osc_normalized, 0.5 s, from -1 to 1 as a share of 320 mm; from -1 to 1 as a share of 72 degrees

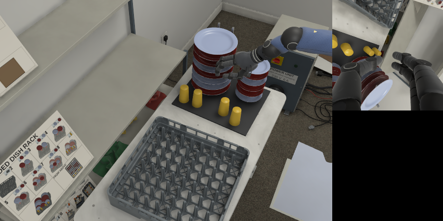R 883 -428 1128, 61 32 -72, 51 54 67, 25, tips 0 -25 175, 15 22 177, -15 22 177. Base. Camera 168 545 2219, 50 -43 -75, -67 -74 -1

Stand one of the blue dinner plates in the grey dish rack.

[0.150, -0.420, -0.055, 0.126, -0.102, -0.166, 0.58, 0.000, -0.011, 0.004, 0.000, 0.014, 0.004, 0.000, 0.014, 0.004, 0.000, 0.000, 0.000]
